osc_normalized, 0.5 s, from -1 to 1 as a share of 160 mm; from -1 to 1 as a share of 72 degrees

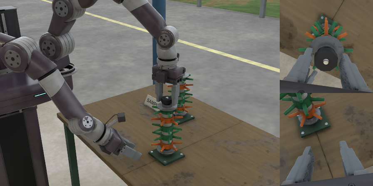R 429 278 87, 17 73 -66, 97 -22 0, 50. L 421 432 237, 1 0 -100, 94 34 1, 52. Base. Camera 1242 -243 731, -76 52 -40, 57 82 -2

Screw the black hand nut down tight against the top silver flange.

[0.000, 0.000, 0.000, 0.000, 0.000, 0.000, -0.06, 0.001, 0.005, 0.002, 0.000, 0.000, 0.036, 0.75, 0.000, 0.000, 0.000]
